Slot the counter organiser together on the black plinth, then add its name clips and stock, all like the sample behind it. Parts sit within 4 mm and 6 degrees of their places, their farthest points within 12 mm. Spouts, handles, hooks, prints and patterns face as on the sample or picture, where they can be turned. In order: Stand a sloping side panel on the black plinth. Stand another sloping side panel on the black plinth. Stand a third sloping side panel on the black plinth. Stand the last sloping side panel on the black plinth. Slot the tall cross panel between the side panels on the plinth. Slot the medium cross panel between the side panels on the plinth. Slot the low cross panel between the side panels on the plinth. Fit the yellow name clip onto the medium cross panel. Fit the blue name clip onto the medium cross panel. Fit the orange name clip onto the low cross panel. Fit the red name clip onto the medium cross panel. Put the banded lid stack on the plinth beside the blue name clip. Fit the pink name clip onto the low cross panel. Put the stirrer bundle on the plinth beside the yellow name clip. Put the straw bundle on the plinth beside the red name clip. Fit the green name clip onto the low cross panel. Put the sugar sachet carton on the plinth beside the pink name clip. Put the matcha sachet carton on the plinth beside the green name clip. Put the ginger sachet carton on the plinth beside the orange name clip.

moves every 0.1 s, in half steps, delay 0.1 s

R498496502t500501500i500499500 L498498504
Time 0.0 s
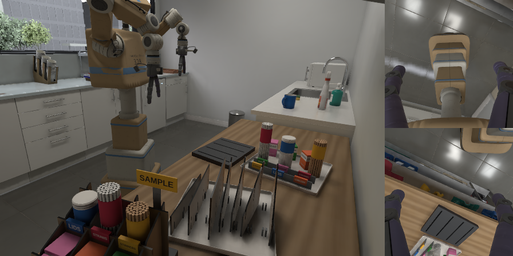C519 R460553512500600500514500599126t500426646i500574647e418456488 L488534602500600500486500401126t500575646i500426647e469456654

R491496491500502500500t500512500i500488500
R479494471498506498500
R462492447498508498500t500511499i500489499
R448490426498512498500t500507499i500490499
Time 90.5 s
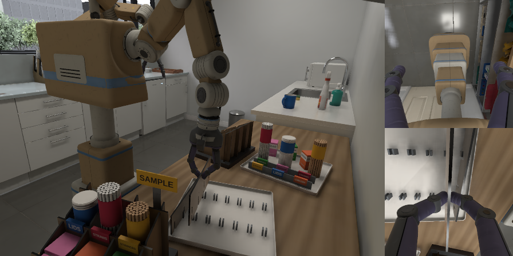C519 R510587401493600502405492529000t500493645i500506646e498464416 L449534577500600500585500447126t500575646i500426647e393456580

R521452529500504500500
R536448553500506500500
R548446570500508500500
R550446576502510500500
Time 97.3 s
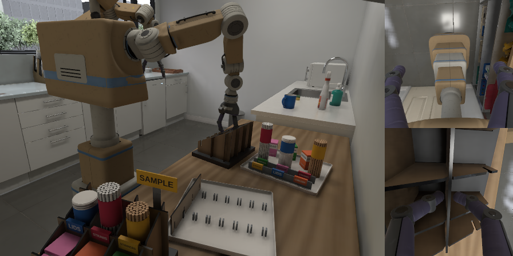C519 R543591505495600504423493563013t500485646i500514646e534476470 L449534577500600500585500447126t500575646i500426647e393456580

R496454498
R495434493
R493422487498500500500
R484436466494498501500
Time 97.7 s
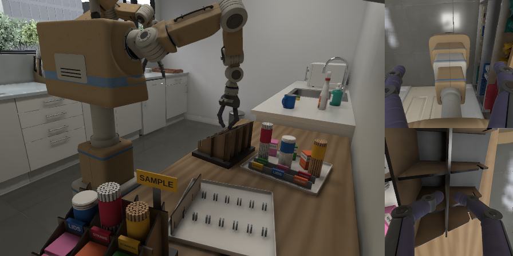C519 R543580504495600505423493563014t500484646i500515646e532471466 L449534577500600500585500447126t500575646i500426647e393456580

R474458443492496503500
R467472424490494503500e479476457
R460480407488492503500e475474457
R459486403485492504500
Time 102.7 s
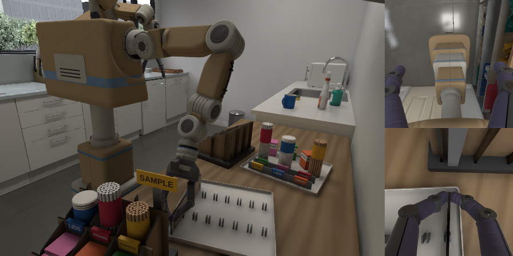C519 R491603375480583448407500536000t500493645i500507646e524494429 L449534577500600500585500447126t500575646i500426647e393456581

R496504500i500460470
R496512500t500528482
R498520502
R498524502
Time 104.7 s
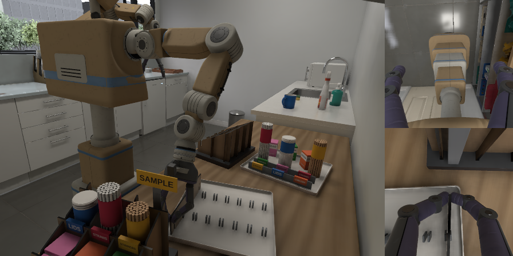C519 R491604375483588456407501537000t500495644i500508644e524497429 L448534577500600500585500447126t500575646i500426647e393456580

hold
R498500496500500500500
hold
hold
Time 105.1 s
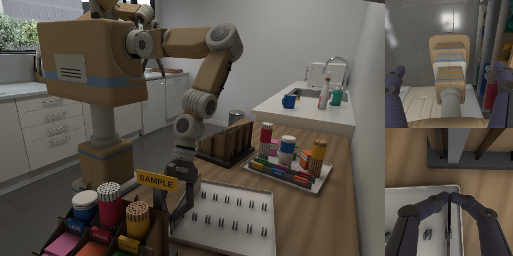C519 R491604375483589457407500537000t500494644i500508645e524496429 L448534577500600500585500447126t500575646i500426647e393456580

hold
hold
hold
R496502496
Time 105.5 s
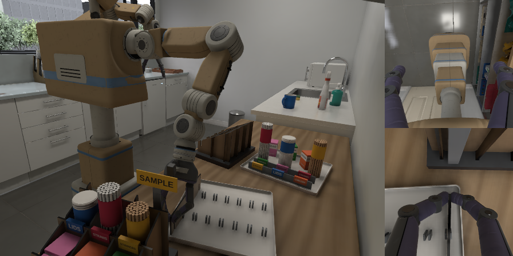C519 R491604375483589457407500537000t500494644i500508645e524496429 L449534577500600500585500447126t500575646i500426647e393456580

R498500498
R498500498
R498498498
R498502498
R498510498
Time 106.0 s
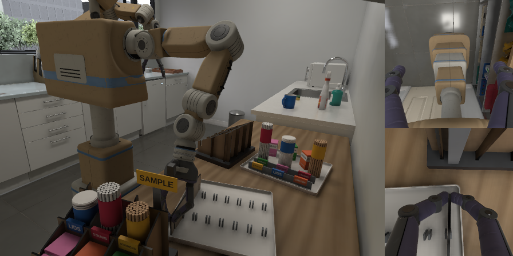C519 R491603375483589457407500537000t500494644i500508645e524495429 L449534577500600500585500447126t500575646i500426647e393456580

R496514498
R496514496
R495514491
R493514487
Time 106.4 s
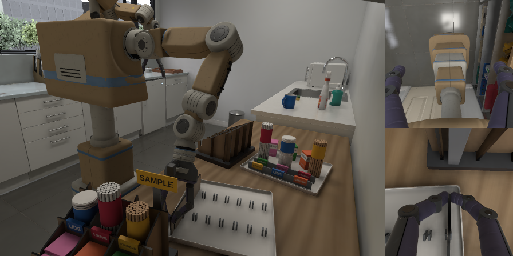C519 R491604374483589457407501537000t500494644i500508645e524496429 L448534577500600500585500447126t500575646i500426647e393456580

R493514487
hold
hold
R496504496
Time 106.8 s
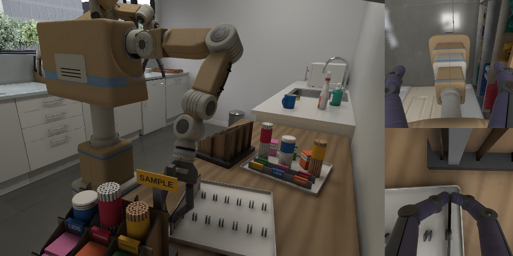C519 R491604374484589457407501537000t500494644i500508645e524497429 L448534577500600500585500447126t500575646i500426647e393456580

R498498502t500521488i500468481
R498498502t500508496i500488495
R498498502t500499500i500501500
Rt500497500i500503500
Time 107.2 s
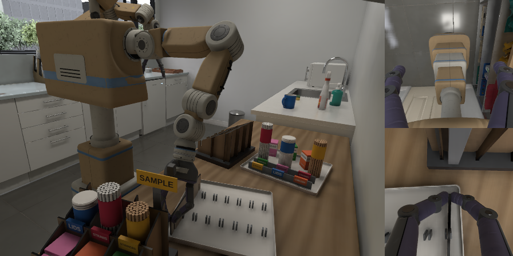C519 R491603375483589457407500537000t500493645i500508645e524495429 L449534576500600500585500447126t500575646i500426647e393456580

Rt500496500i500503500
hold
hold
Rt500498500i500501500
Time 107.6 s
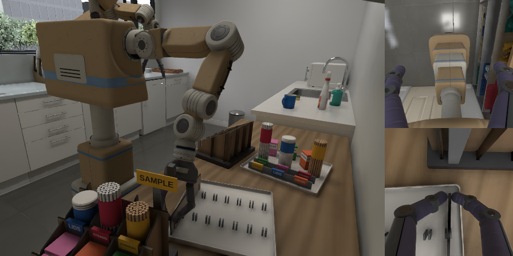C519 R491604375484589457407500537006t500489645i500511646e524495429 L449534577500600500585500447126t500575646i500426647e393456580

Rt500497501i500502501
Rt500496501i500503501
R496494500
R498476500
R500456500500502498500t500494500i500507500
R504446504501512492500t500482500i500518500e501454510
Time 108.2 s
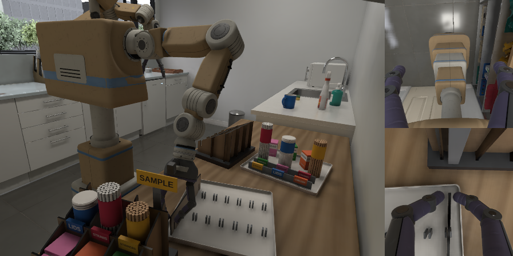C519 R491602375484589457407501537012t500485646i500514646e524493429 L449534577500600500585500447126t500575646i500426647e393456581

R509450511502522484500t500474500i500526500e501456512
R518462520503536472500i500522500e493454505
R523476529504550464500t500488500e490460501
R526486537506558462500
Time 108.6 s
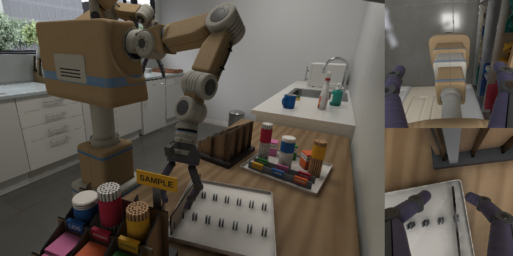C519 R494592378488591460415511552057t500462646i500536647e523482431 L449534577500600500585500447126t500575646i500426647e393456581

R525488545508560463500
R522492551510560463500
R520494555512560463500
R515496558514562465500
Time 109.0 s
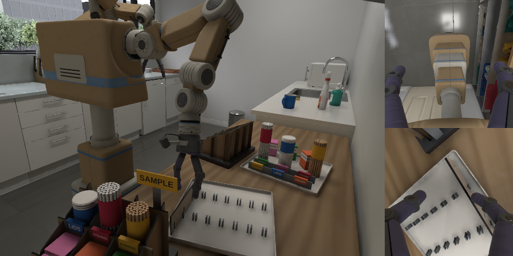C519 R500590388499595468452527583066t500458646i500541646e521475431 L449534577500600500585500447126t500575646i500426647e393456580

R513500564516562468500
R512502570518562468500
R509504576520562468500
R507508579521560472500
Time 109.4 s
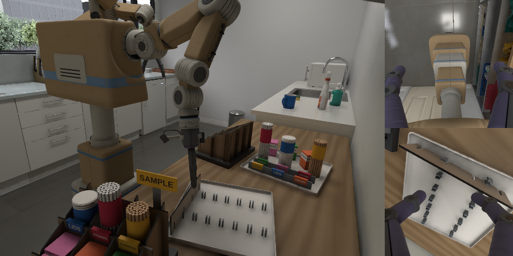C519 R505590402510597477503523597067t500458646i500541646e518471430 L448534577500600500585500447126t500575646i500426647e393456580

R505510579521556476500
R503516565518544480500
R499520544514530487500
R498512520507514493500
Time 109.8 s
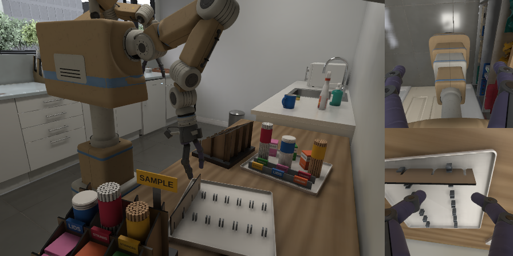C519 R507593419521597485545504589067t500458646i500541646e517474427 L448534577500600500585500447126t500575646i500426647e393456580

R495502505
hold
hold
R494510501
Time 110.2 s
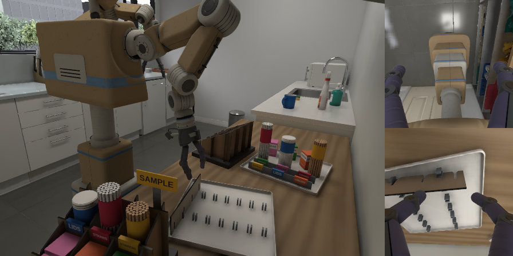C519 R507595422523596486551500586067t500458646i500541646e518478426 L449534577500600500585500447126t500575646i500426647e393456580

R494524503
R494532503500500502500e521544510
R494536501e526550517
R496540500e519552512
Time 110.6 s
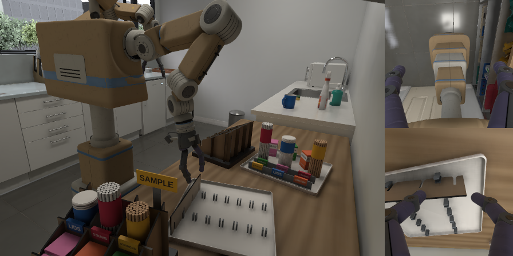C519 R506600422522597486550501586067t500458646i500541646e521484427 L448534577500600500585500447126t500575646i500426647e393456580

R496542500e513554508
R498536500e511544507
R498526498
R500520498
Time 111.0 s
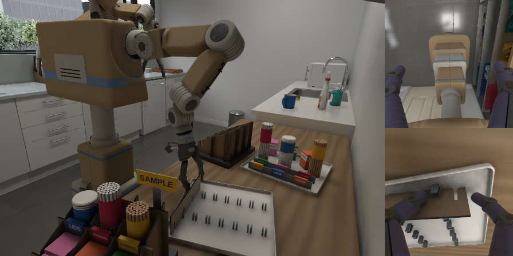C519 R506609422522597486551501586067t500458646i500541646e524495429 L449534577500600500585500447126t500575646i500426647e393456580

R500514498
hold
R496500500
Rt500505500i500495500
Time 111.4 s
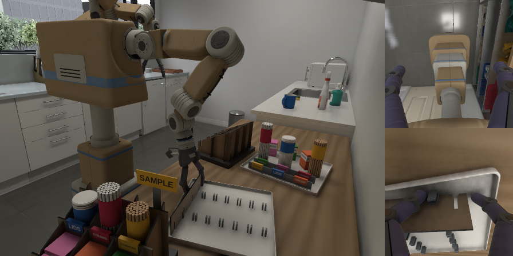C519 R507613422522597486551501586067t500458646i500541646e524498430 L449534577500600500585500447126t500575646i500426647e393456580

hold
Rt500505500
Rt500505500i500495500
Rt500499500i500495500
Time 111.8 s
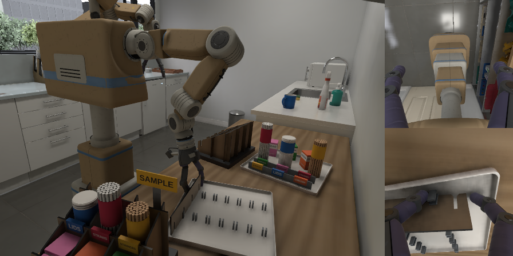C519 R507613422522597486551501586060t500462646i500539646e524498430 L449534577500600500585500447126t500575646i500426647e393456580

Rt500499500i500495500
Ri500495500
Ri500495500
Ri500495500
Ri500499500
Rt500513498i500483496
Rt500525493i500465488
Rt500534489i500453479
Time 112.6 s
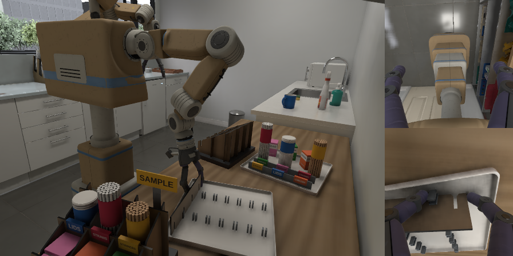C519 R507613422522597486551501586054t500463646i500533646e524498430 L449534577500600500585500447126t500575646i500426647e393456580

hold
Rt500534488i500453478
Rt500533488i500456479
hold
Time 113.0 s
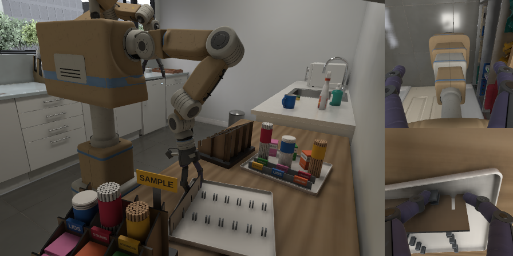C519 R507613422522597486550501587045t500467645i500528645e524499430 L449534577500600500585500447126t500575646i500426647e393456580

hold
hold
Rt500530489i500457478
R496498500500500500500t500520494i500469488
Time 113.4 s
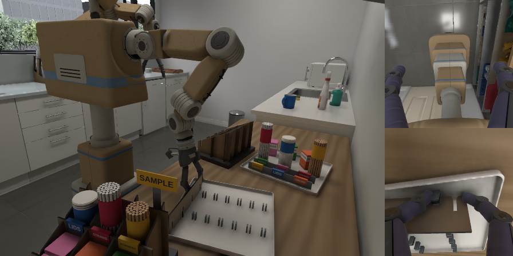C519 R507613422522597487550501587042t500470645i500528646e524499430 L449534577500600500585500447126t500575646i500426647e393456580

Rt500505499i500492498
R496496500t500498500i500501500
Rt500496500i500504500
Rt500493500i500509500
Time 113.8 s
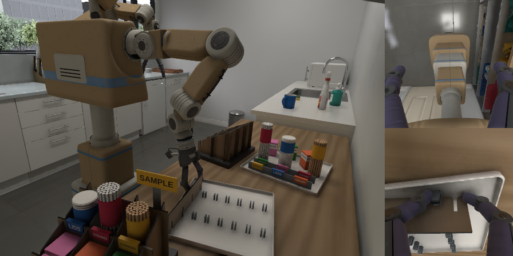C519 R507613422522597487549500587042t500469645i500528646e524499430 L448534577500600500585500447126t500575646i500426647e393456580

Rt500491501i500511501
Rt500495501
hold
Ri500503500
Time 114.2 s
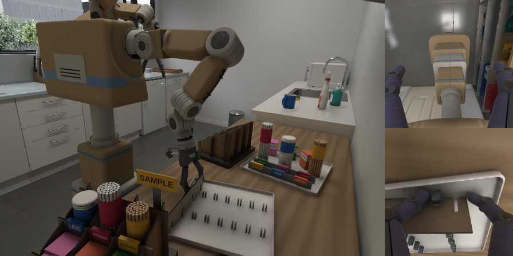C519 R507613422522597487550501587059t500461646i500536646e524498430 L449534577500600500585500447126t500575646i500426647e393456580

Ri500503500
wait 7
Ri500501501
hold
hold
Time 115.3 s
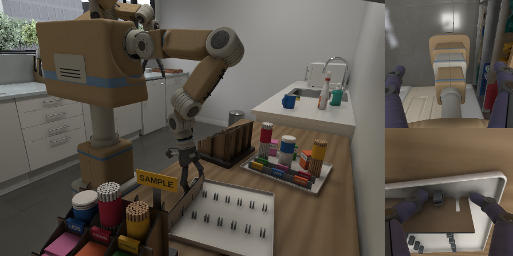C519 R507613422522597487550501587062t500461646i500540647e524498430 L449534577500600500585500447126t500575646i500426647e393456580

R496474500
R498448498
R496424498500498500500i500499500
R494414497500494502500t500506500i500494499
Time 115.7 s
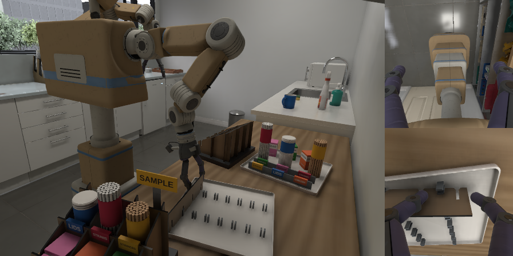C519 R507605422522597487550501587063t500461646i500540647e524493430 L449534577500600500585500447126t500575646i500426647e393456580

R495428491499480506500t500512500i500488499
R494456483497466510500t500512500i500488500
R491476475496450514500t500512500i500488500
R490488469496438518500t500513500i500488500
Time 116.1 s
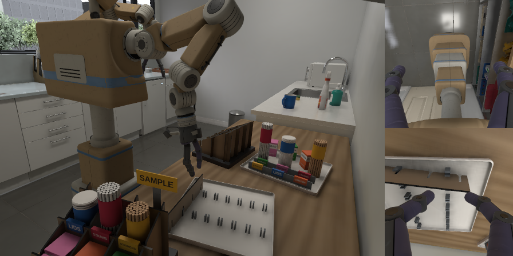C519 R506592420519598489532505595041t500472646i500530647e522477432 L448534577500600500585500447126t500575646i500426647e393456580

R490492465498432520500t500511500i500487500
R490494467500430518500t500506500i500493500
R488496466500428516500t500503500i500495500
R488496466500430516500t500504499i500496499
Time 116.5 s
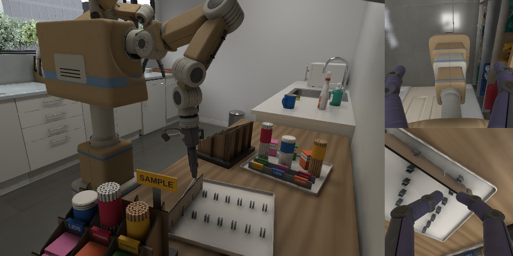C519 R504591413509599495480507598018t500483646i500518647e522475433 L449534577500600500585500447126t500575646i500426647e393456580

R490494467502428514500t500509497i500489496
R490494467506430515500t500500499i500498500
R490496469509432513500t500497501
R490496469507432511500
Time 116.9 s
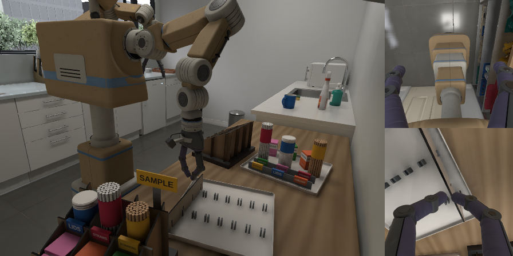C519 R502591406499600500432499573007t500488645i500512645e523477433 L449534577500600500585500447126t500575646i500426647e393456581

R491496475507446507500
R494496481505462505500
R495498491504480502500
hold
